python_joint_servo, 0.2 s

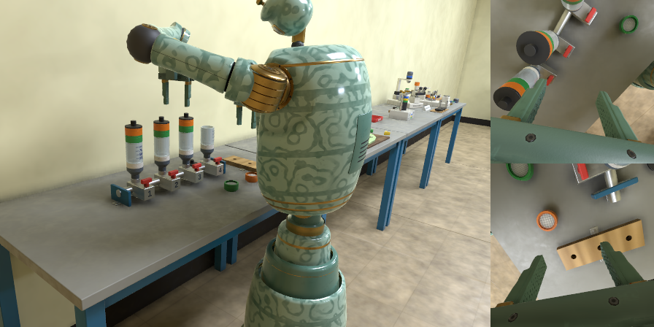R joints 87 64 -77 133 -132 118 137, 368 -253 225, -1 0 -100, 95 -31 0, 73. L joints 117 25 -93 98 -110 112 -43, 468 77 338, 0 -1 -100, -98 -18 0, 67. Torso joints 295. Base. Camera -330 1117 542, 43 -85 -30, -88 -47 5
right.servo_j([1.522, 1.111, -1.341, 2.325, -2.295, 2.058, 2.397])
right.gripper.move(0.073)
left.servo_j([2.045, 0.432, -1.619, 1.712, -1.918, 1.963, -0.755])
left.gripper.move(0.067)
torso.move(0.295)
base.move(0.000, 0.000, 0.000)

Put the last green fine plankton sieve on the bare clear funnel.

right.servo_j([1.474, 0.940, -1.433, 2.307, -2.371, 1.978, 2.435])
left.servo_j([2.084, 0.628, -1.628, 1.893, -1.905, 1.994, -0.776])
left.gripper.move(0.074)
